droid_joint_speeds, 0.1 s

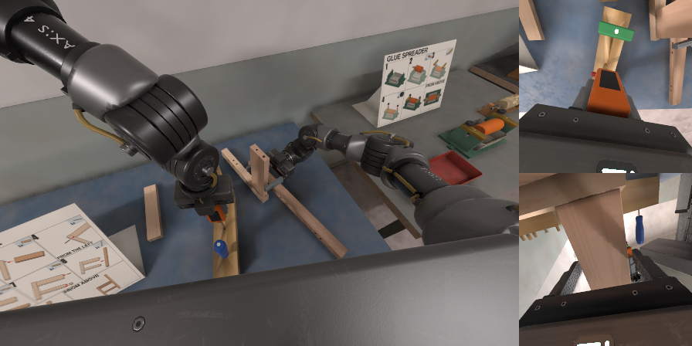R joints 60 23 -85 62 -60 69 9, 458 -52 125, -50 87 0, -87 -50 0, 92. L joints 119 3 -110 140 -57 6 42, 315 76 225, 0 0 -100, -1 -100 0, 42. Torso joints 734. Base. Camera 121 -10 658, 55 -8 -83, -14 -99 0

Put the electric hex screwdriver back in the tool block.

[0.00, 0.00, 0.01, 0.01, 0.00, -0.01, 0.00, 0.17, -0.06, -0.02, -0.03, -0.02, -0.01, -0.06, -0.01, 0.71, 0.000, 0.000, 0.000, 0.00]
